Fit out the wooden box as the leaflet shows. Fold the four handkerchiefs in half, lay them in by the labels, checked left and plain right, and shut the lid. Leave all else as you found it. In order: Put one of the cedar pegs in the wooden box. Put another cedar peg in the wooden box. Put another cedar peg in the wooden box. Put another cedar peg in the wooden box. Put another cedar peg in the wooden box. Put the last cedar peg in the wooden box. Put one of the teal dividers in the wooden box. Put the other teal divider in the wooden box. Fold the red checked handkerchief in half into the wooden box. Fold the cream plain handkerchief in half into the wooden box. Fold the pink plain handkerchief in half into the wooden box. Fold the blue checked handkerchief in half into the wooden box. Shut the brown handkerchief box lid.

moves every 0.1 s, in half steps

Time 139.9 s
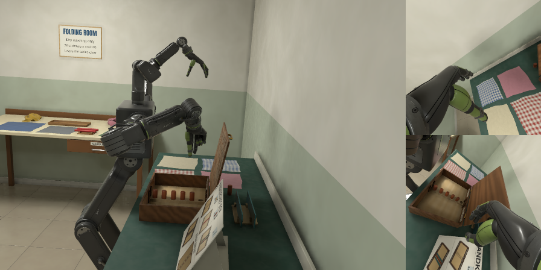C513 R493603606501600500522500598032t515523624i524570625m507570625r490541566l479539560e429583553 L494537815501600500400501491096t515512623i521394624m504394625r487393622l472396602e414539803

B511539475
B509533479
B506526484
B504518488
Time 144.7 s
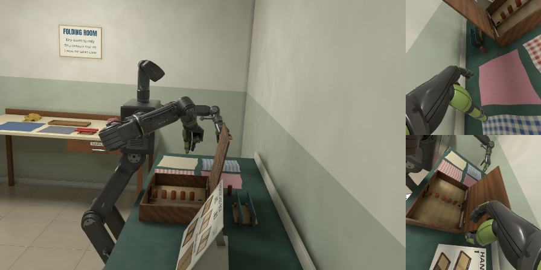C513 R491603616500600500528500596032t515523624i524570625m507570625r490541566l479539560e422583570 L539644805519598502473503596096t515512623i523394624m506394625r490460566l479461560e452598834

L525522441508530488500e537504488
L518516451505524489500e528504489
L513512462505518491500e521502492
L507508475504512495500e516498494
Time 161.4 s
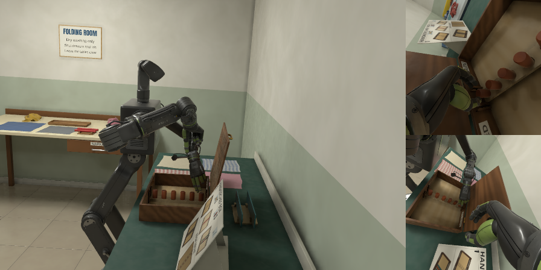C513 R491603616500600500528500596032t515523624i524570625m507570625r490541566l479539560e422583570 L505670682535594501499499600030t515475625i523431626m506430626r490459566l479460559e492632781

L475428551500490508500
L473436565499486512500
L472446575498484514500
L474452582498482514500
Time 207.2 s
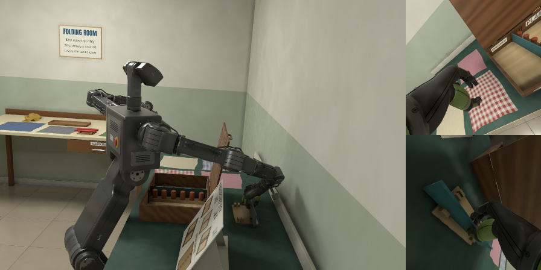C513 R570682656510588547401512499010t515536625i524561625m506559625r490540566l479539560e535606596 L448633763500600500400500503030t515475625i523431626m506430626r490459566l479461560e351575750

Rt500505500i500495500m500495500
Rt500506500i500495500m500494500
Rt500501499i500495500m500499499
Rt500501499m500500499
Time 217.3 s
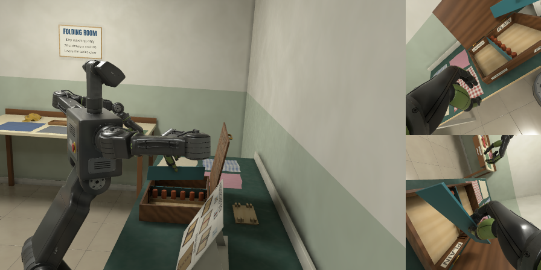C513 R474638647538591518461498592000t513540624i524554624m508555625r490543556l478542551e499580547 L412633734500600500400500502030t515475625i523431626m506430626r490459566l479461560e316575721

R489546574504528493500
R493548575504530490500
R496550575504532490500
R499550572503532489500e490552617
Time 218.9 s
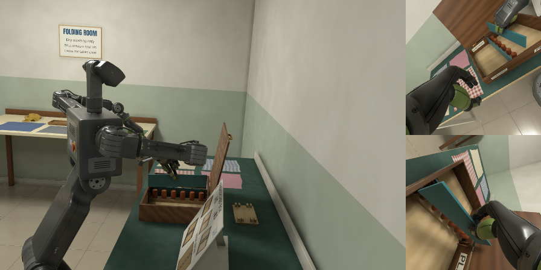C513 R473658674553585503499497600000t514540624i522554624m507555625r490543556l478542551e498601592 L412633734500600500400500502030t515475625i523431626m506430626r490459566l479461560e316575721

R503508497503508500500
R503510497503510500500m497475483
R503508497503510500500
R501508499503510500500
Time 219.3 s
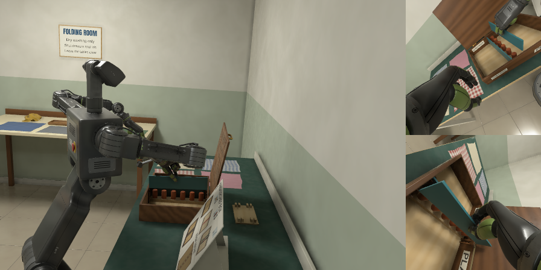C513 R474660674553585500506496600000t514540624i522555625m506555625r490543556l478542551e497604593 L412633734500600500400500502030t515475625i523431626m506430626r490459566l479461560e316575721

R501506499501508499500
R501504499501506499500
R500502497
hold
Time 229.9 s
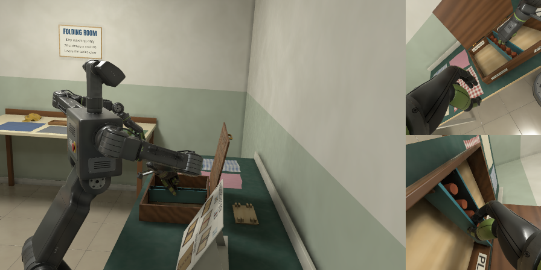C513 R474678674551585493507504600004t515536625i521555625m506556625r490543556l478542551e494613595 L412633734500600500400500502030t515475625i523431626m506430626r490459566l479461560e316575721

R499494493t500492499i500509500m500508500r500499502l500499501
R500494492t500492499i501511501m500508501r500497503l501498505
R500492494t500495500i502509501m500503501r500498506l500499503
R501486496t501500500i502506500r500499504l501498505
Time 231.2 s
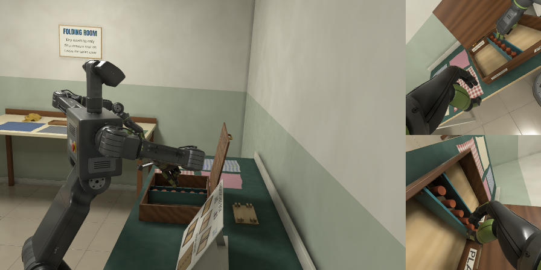C513 R474667673551585493507504600016t515531624i524562625m507562625r490540565l479540559e496607594 L412633734500600500400500502030t515475625i523431626m506430626r490459566l479461560e316575721

R494478492t500485500i500514500m500515500e503484503
R489458486499498501500e507474499
R484450473497494506500e513468484
R483452460497488511500i500503500e518470462
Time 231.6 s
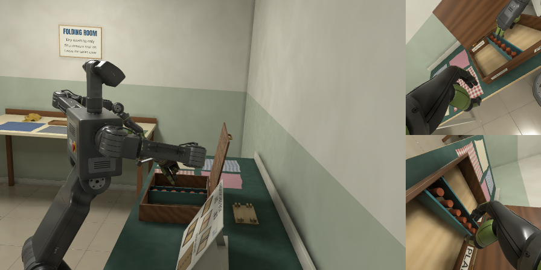C513 R472660670550586493505505600044t515517624i524576625m507577625r490540566l478539560e497603593 L412633734500600500400500502030t515475625i523431626m506430626r490459566l479461560e316575721

R483460452499482518500e520470443
R484468448499478521500
R484476445497476523500
R484480445496476524500
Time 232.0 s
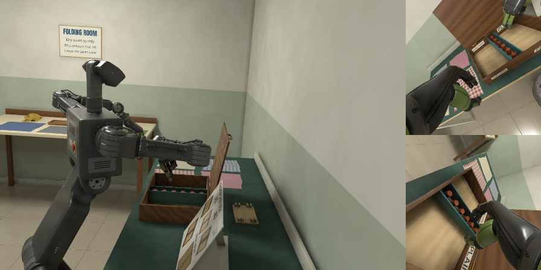C513 R468653660538593498489506599046t515516624i524577625m507577625r490540566l478539560e502597578 L412633734500600500400500502030t515475625i523431626m506430626r490459566l479461560e316575721

R486480443494476525500
R486478443494474525500
R484478442496474524500
R484480442496476524500
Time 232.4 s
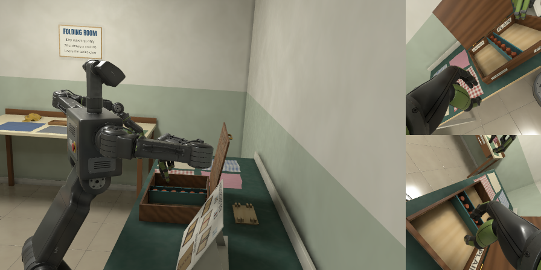C513 R464649648520598501469506595046t515516624i524577625m507577625r490540566l478539560e502592560 L412633734500600500400500502030t515475625i523431626m506430626r490459566l479461560e316575721

R486482443494476525500
R487482448496476524500
R489484458497480520500
R490490470497486514500
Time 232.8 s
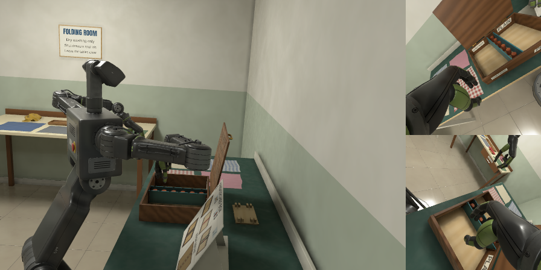C513 R460646638504600500453502588046t515516624i524577625m507577625r490540566l478539560e500590547 L412633734500600500400500502030t515475625i523431626m506430626r490459566l479461560e316575721

R494494483
R499498493500498503500
hold
hold
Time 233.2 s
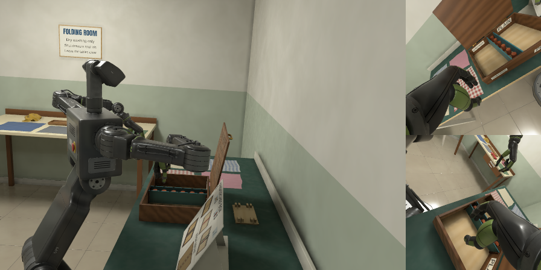C513 R460645636500600500450500587046t515516624i524577625m507577625r490540566l478539560e499591545 L412633734500600500400500502030t515475625i523431626m506430626r490459566l479461560e316575721

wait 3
R499500496
hold
hold
R500498497
hold
B500501499
B501505498
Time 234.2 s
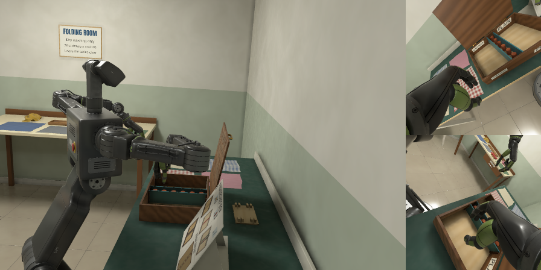C513 R460645636500600500450500587046t515516624i524577625m507577625r490540566l478539560e499591545 L412633734500600500400500502030t515475625i523431626m506430626r490459566l479461560e316575721

B501510495
B502516492
B502522490
B503527488
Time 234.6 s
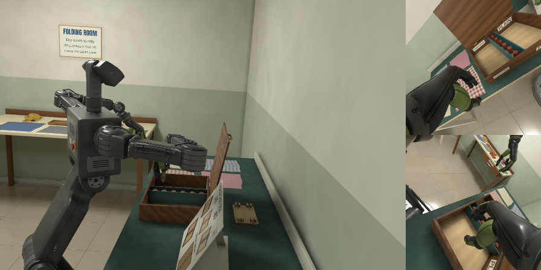C513 R458645639500600500452500588046t515516624i524577625m507577625r490540566l478539560e495591549 L413633739500600500400500505030t515475625i523431626m506430626r490459566l479461560e316575728

B504532485
B505537482
B505541481
B506545479
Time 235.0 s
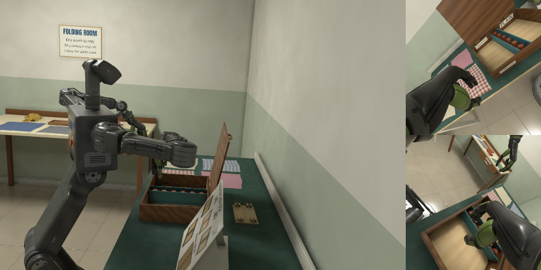C513 R453645650500600500456500590046t515516624i524577625m507577625r490540566l478539560e486591558 L413633752500600500400500510030t515475625i523431626m506430626r490459566l479461560e316575746

B506548477
B507552475
B507555474
B508558472
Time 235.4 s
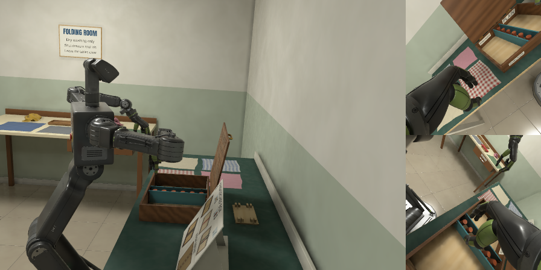C513 R448645666500600500463500593046t515516624i524577625m507577625r490540566l478539560e474591571 L415633771500600500401500517030t515475625i523431626m506430626r490459566l479461560e318575772

B508560471
B508562471
B508563471
B509563470
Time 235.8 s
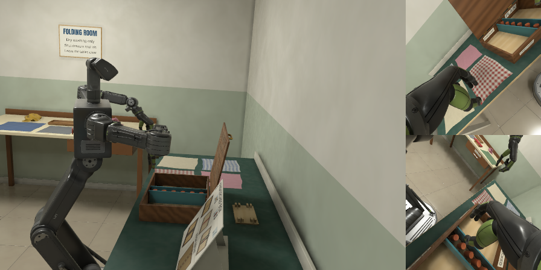C513 R442645686500600500471500596046t515516624i524577625m507577625r490540566l478539560e460591589 L419633793500600500403500525030t515475625i523431626m506430626r490459566l479461560e322575802

B509563469
B509563469
B508563470
B508562471
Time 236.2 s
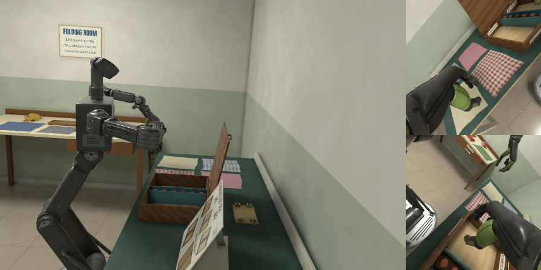C513 R439645706500600500480500598046t515516624i524577625m507577625r490540566l478539560e448591608 L426633815500600500406500534030t515475625i523431626m506430626r490459566l479461560e330575833

B508560472
B508558473
B507556474
B507553475
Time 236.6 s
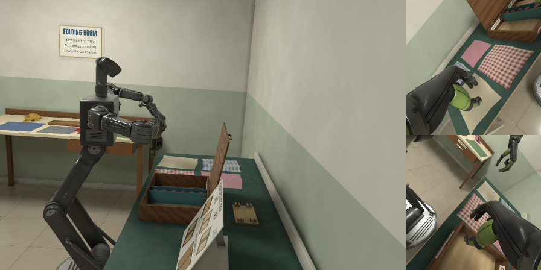C513 R438645726500600500489500599046t515516624i524577625m507577625r490540566l478539560e438591627 L433633835500600500409500542030t515475625i523431626m506430626r490459566l479461560e339575861

B507549476
B506545478
B505541480
B504536483
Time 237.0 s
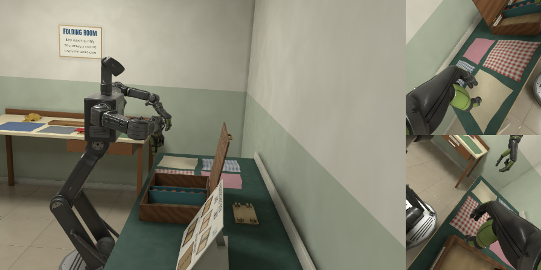C513 R438645741500600500495500600046t515516624i524577625m507577625r490540566l478539560e431591642 L441633850500600500412500548030t515475625i523431626m506430626r490459566l479461560e349575882

B504532485
B503527487
B503522489
B502517492
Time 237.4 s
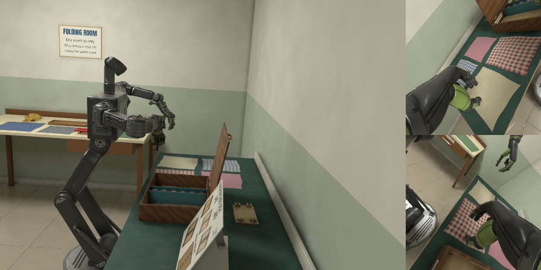C513 R438645750500600500499500600046t515516624i524577625m507577625r490540566l478539560e428591651 L446633859500600500414500552030t515475625i523431626m506430626r490459566l479461560e355575895

B501511495
B500505498
R497498495500500500500
hold
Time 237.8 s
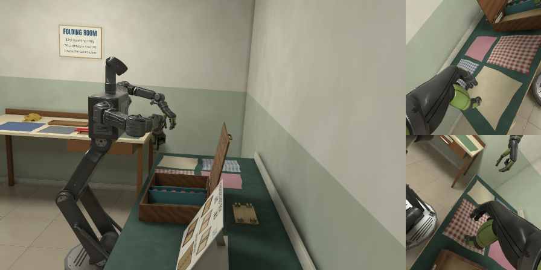C513 R438645752500600500500500600046t515516624i524577625m507577625r490540566l478539560e427591654 L447633861500600500415500552030t515475625i523431626m506430626r490459566l479461560e357575898

R499498498
hold
hold
hold
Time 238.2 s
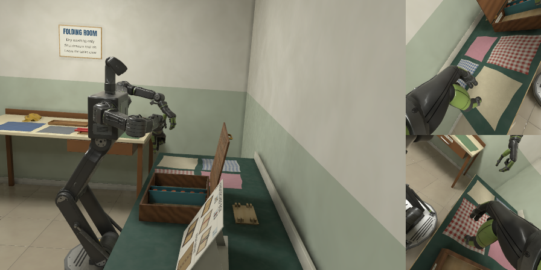C513 R438645752500600499500501600046t515516624i524577625m507577625r490540566l478539560e427591654 L447633861500600500415500552030t515475625i523431626m506430626r490459566l479461560e357575898

hold
hold
E497502
E481513
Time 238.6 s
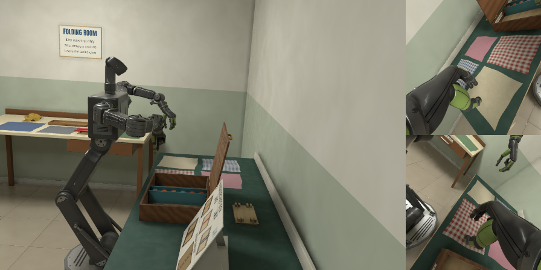C513 R438645752500600499500501600046t515516624i524577625m507577625r490540566l478539560e427591654 L447633861500600500415500552030t515475625i523431626m506430626r490459566l479461560e357575898

E457529
E440540
E445537
hold
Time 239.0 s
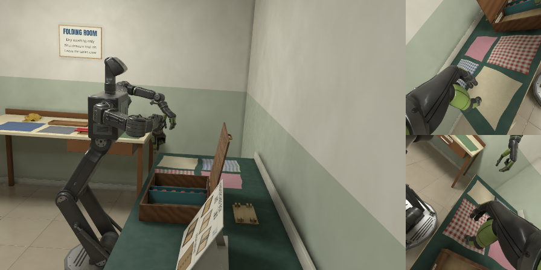C513 R438645752500600499500501600046t515516624i524577625m507577625r490540566l478539560e427591654 L447633861500600500415500552030t515475625i523431626m506430626r490459566l479461560e357575898

hold
hold
hold
hold
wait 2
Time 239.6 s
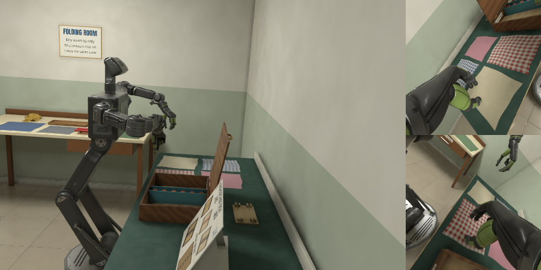C513 R438645752500600499500501600046t515516624i524577625m507577625r490540566l478539560e427591654 L447633861500600500415500552030t515475625i523431626m506430626r490459566l479461560e357575898

R498502506t501504500i500499500m500498500 L510502480500506500500t500505500i500495500m500495500
R496506516t501513498i499494499m500494498r500500499l501501498 L524508462500514500500
R496512524t501506500i500498500m500497500r499500500l501500500 L536516446500520500500
R498514528t501514497i499493499m499493498r500500498l501500498 L544518436500524500500
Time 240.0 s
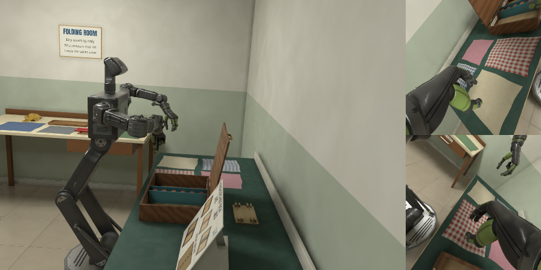C513 R438647755500600499500501600033t516525623i523573625m507573624r490540565l479539559e430592657 L452635854500600500420500560039t515480625i523426626m506426626r490459566l479461560e365580900

R496516530t499494501i500501501m500501501r500500501l500500501 L548520430500526500500
R494516530t499493501m500502501 L548518428500526498500
R494514530 L546518428502526498500
R494514530 L544516428502526498500
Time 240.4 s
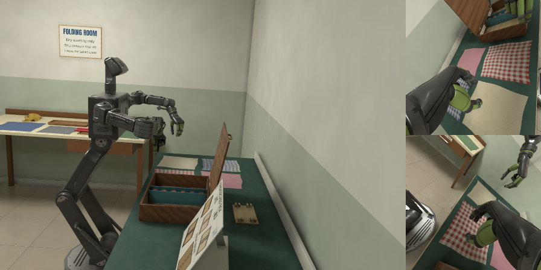C513 R438650762500600499500501600038t515520624i523574626m506574625r490540566l479539559e435594663 L462640840500600500433500574040t515480625i523426626m506425626r490459566l479461560e385593900

R494516528 L544518430500526498500
R494518528 L546518430500526500500
R494518526 L546518430500526500500
R496520524 L546518430500526498500e582534456
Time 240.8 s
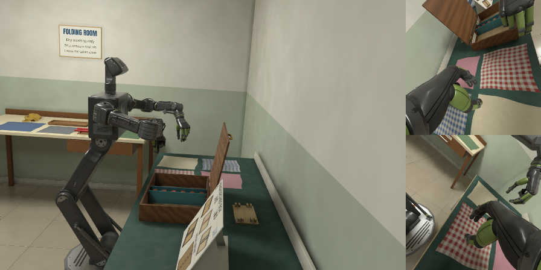C513 R437655769500600499500501600040t515520624i523574626m506574625r490540566l479539560e439598669 L473645825499600500449500586040t515480625i523426626m506425626r490459566l479461560e404604893

R496522522 L544520430500526498500
R496524522 L542520428500526498500
R496524522 L540524430500524500500
R496526520 L536530432500524500500
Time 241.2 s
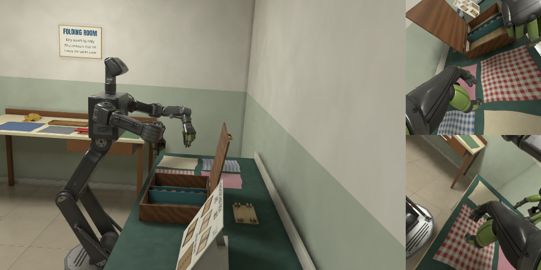C513 R436660774500600499500501600040t515520624i523574626m506574625r490540566l479539560e442602675 L483650810500600500466500594040t515480625i523426626m506425626r490459566l479461560e421611881

R496528518e508514520 L528540434500524498500
R496528516 L522546436500522498500
R498528516 L516552438500520498500
R498530516 L514556440500522498500
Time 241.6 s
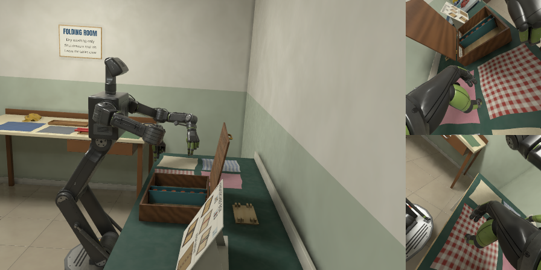C513 R436667778500600499500501600040t515520624i523574626m506574625r490540566l479539560e443606679 L489660796500600500483500598040t515480625i523426626m506425626r490459566l479461560e431617868

R498530516 L514558440500522500500
R498528516 L512556440500520500500
R496524512 L508544452500516498500
R496516508502498500500 L506528468500510498500
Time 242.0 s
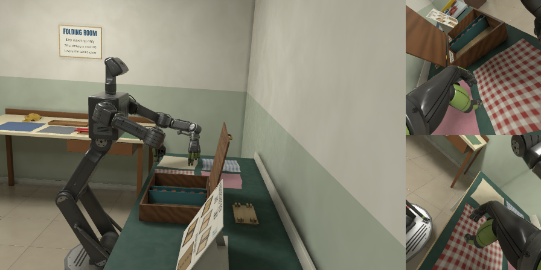C513 R436673781500600499500501600040t515520624i523574626m506574625r490540566l479539560e444610683 L492672784500600500498500600040t515480625i523426626m506425626r490459566l479461560e436622855

L502512484
hold
R498498500
hold
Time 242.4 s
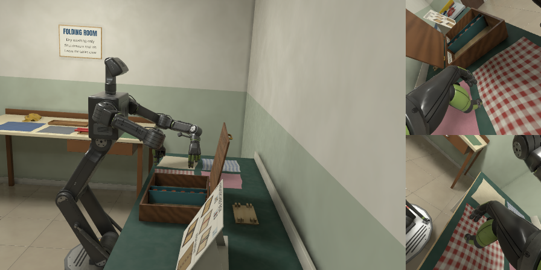C513 R436674782500600500499500600040t515520624i523574626m506574625r490540566l479539560e443611684 L492674782500600500499500600040t515480625i523426626m506425626r490459566l479461560e437623853

L498498500
L498498500500502500500
R498504500 L500504500
R498516498 L502514498
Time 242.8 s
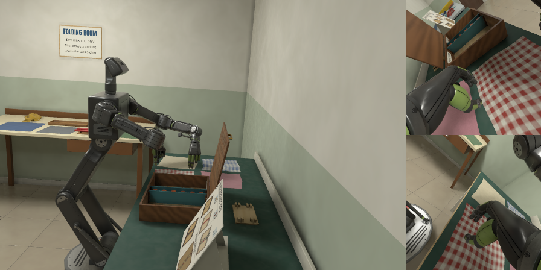C513 R436675782500600500499500600040t515520624i523574626m506574625r490540566l479539560e443611684 L492675782500600500500500600040t515480625i523426626m506425626r490459566l479461560e437623853

R498532498 L504528498
R498542496 L508538498e500508484
R498548496 L508544498
R498550498 L506544498
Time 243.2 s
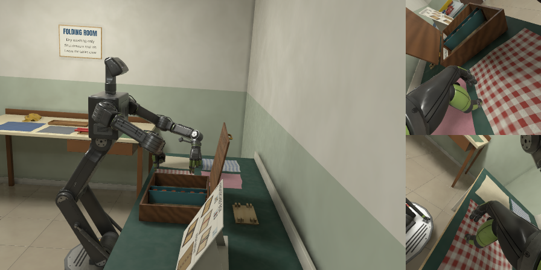C513 R436685781500600500499500600040t515520624i523574626m506574625r490540566l479539560e442616684 L494684782500600501500499600040t515480625i523426626m506425626r490459566l479461560e437625849

R498542498 L502540500
R496530498 L500528500
R496518500 L498516500
hold
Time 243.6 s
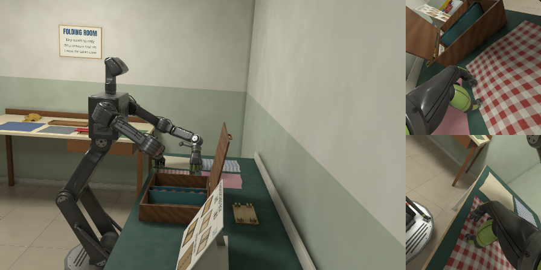C513 R436691781500600500499500600040t515520624i523574626m506574625r490540566l479539560e440621685 L495690782500600501500499600040t515480625i523426626m506425626r490459566l479461560e437628847

hold
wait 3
R500498502 L498498498
hold
hold
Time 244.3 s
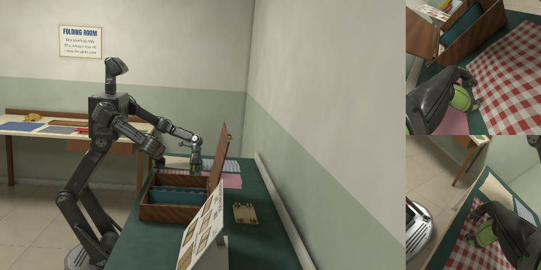C513 R436691782500600500499500600040t515520624i523574626m506574625r490540566l479539560e440621685 L495690782500600501500499600040t515480625i523426626m506425626r490459566l479461560e437628846

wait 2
R498500498 L498500498
R498504500 L498502498
R498506500 L498504500
R496504500 L498504500
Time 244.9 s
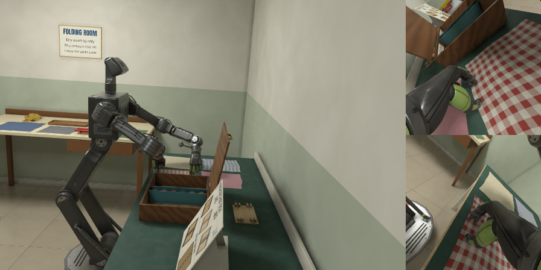C513 R436692782500600500499500600040t515520624i523574626m506574625r490540566l479539560e440621685 L495691782500600501500499600040t515480625i523426626m506425626r490459566l479461560e437629846

R498504498 L498504500
hold
R498500500
hold
hold
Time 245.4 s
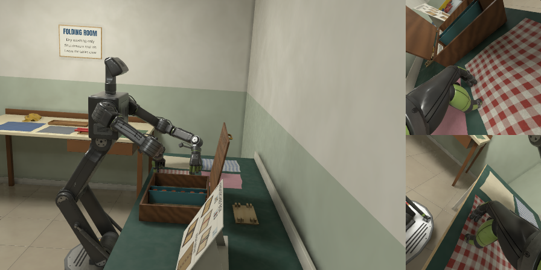C513 R436692782500600500499500600040t515520624i523574626m506574625r490540566l479539560e440622685 L495692782500600501500499600040t515480625i523426626m506425626r490459566l479461560e437629846

hold
R498500500 L498500500
R498502498 L498502500
R498504498 L496504498
R498504498 L496504500
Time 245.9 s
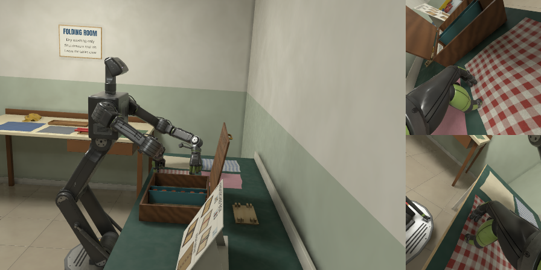C513 R436693782500600500499500600040t515519624i523574626m506574625r490540566l479539560e440622685 L495692782500600500500500600039t515480625i523427626m506426625r490459566l479461560e437629846

R498506498
Ri501501500 L498504500500500500500i501499500
R498504498t501500500
Ri501501499 Li501498500
Lm500499500
Ri500501500
Rm500501500 Li500498500
Li500498499
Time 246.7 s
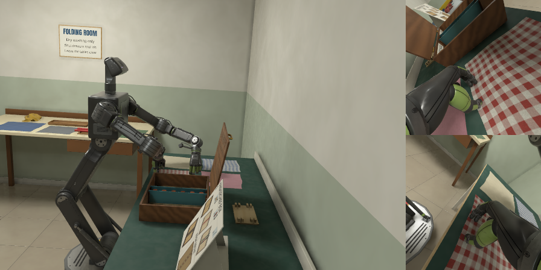C513 R436693782500600500499500600040t515519624i524575625m506574625r490540566l479539560e440622685 L495692782500600500500500600040t515481625i524426625m507426625r490459566l479461560e437629845

hold
Li500499500
Ri500499500 Li500501500
Li500501501
Lm499499500
Rt500504500i500495500m500495500 Lt500495499i500504500m500504500
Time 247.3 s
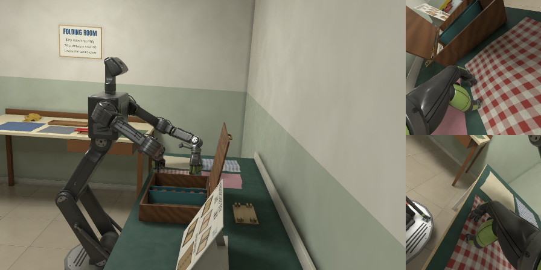C513 R436693782500600500499500600040t515519624i524574625m506574625r490540566l479539560e440622685 L495692782500600500500500600041t515481625i524425625m506426625r490459566l479461560e437629845

Lt500495500i500505500
Rm500495500 Li500505500m500504500
Rt500505500i499495500m500495500 Lt500496500i500505500m500505500
Ri499495500m500495500 Lt500495500i500506500
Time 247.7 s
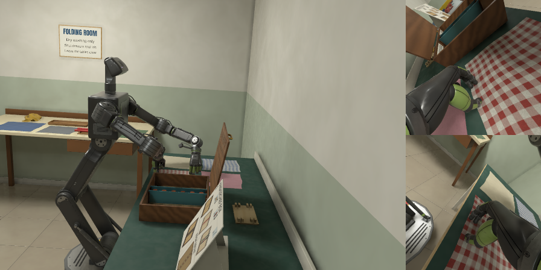C513 R436693782500600500499500600034t514520625i524571626m506567625r490540566l479539560e440622685 L495692781500600500500500600033t515478625i524428626m506432625r490459566l479461560e437629845

Rt500501500i500494500m500495500 Lt500495500i499507500m500504501
Ri500493500m500495500 Lt500495499m500505500
R498502498i500493500m500495500 Lt500495500i499502499m500505500
R498504498i500497499m500495500 Lt500495500m500506500
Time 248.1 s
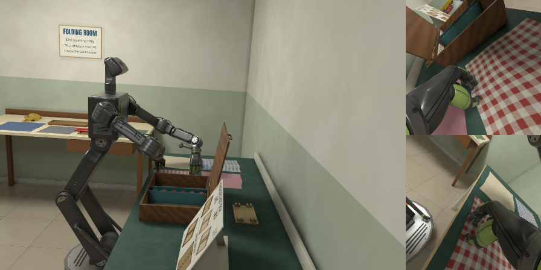C513 R436693782500600501499499600029t515520624i524567627m506561625r490540566l479539560e440622685 L495692781500600499500501600024t515472624i524430626m506437625r490459566l479461560e437630845

Rm500495500 Li500502499m500505500
Rm500495500 Lt500496500i500501500m500506500
Rm500495500 L496506504t500495500m500501499
Rm500495500 Lt500495500
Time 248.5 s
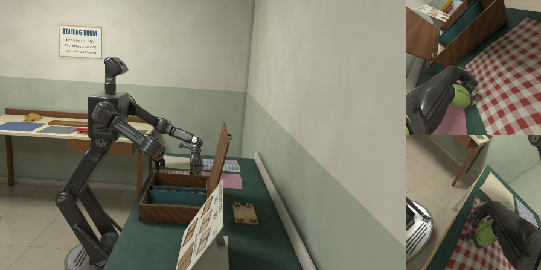C513 R436693782500600500499500600025t515521624i524566625m506555626r490540566l479539560e440622685 L495692781500600500500500600018t515467625i524431626m506439626r490459566l479461560e437630845

Rm500495500 Lt500495500
Rm500494500 Lt500495500
R498506496t501510499i499497500m499496498 Lt500495499
Rt503527493i498488497m499489493r500500498l500500498 L498504500t500494499
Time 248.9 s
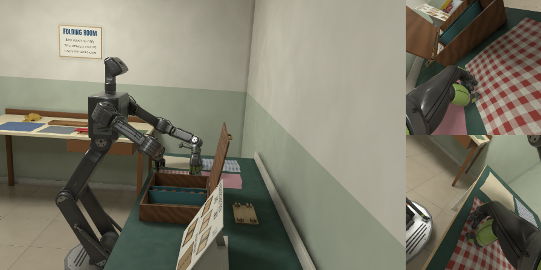C513 R436693782500600501499499600020t515523624i524564625m506551625r490540566l479539560e440622685 L495692782500600500500500600015t515463625i524429626m506439625r490459566l479461560e437629846

R498504494t505541484i497480493m498482488r500500497
Rt505542480i497480492m498483489l501500497 Lt500496500
Rt503525486i498486494m498487493r500500497 Lt500497500
R498502500t503519489i498484493m499492497r500500497l501501498 Lt500497500
